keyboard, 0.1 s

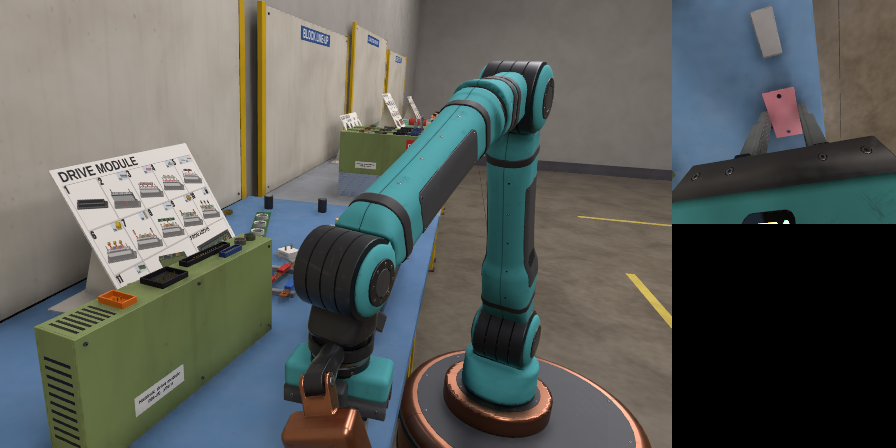R 16 410 464, 0 100 0, 96 0 -27, 39. Camera 433, 1 28 96, 100 -4 0

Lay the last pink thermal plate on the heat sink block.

> r9 x10
